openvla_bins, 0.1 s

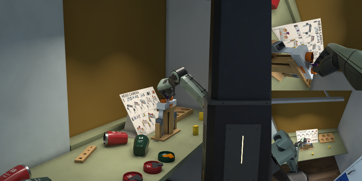R 202 37 1643, 33 58 75, -83 -21 52, 0, tips 19 47 148, 22 67 151, 8 54 78, -13 51 69. Base. Camera 1327, -1 -99 -16

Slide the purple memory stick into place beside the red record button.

128 129 128 128 128 128 0 128 128 128 128 128 128 128 128 128 128 128 128 128 128 128
